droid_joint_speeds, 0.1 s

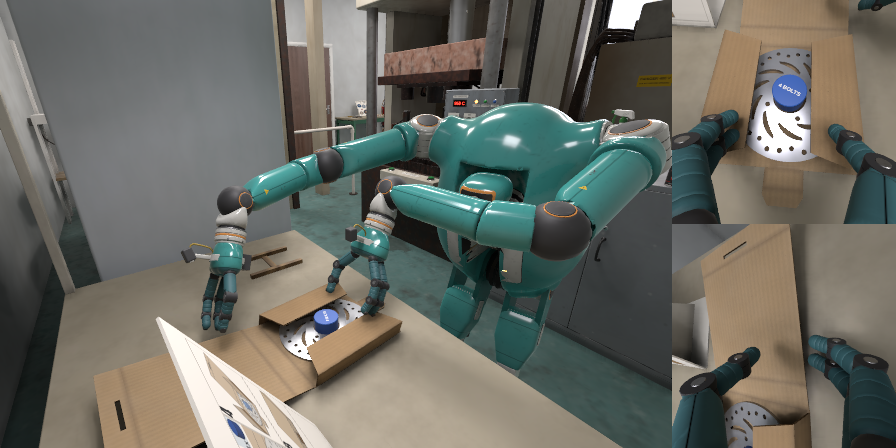R joints 84 42 -59 41 -84 53 -71, 750 -213 56, 48 38 -79, -6 -89 -46, 53, tips 0 -35 146, 12 35 147, -12 35 147. L joints 87 15 -69 90 -142 94 -7, 519 -96 54, 59 1 -81, -5 -100 -5, 99, tips 0 58 145, 12 -58 147, -12 -58 146. Torso joints 466. Base. Camera 932 314 447, -63 -68 -37, -72 69 -3

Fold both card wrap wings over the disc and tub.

[0.15, 0.14, -0.27, 0.41, -0.28, 0.14, 0.57, 0.58, 0.000, 0.000, 0.000, 0.000, 0.000, 0.000, 0.000, 0.000, 0.000, 0.00, 0.00, 0.00, 0.01, 0.00, 0.00, 0.00, 0.20, 0.000, 0.000, 0.000, 0.000, 0.000, 0.000, 0.000, 0.000, 0.000, 0.000, 0.000, 0.000, 0.00]
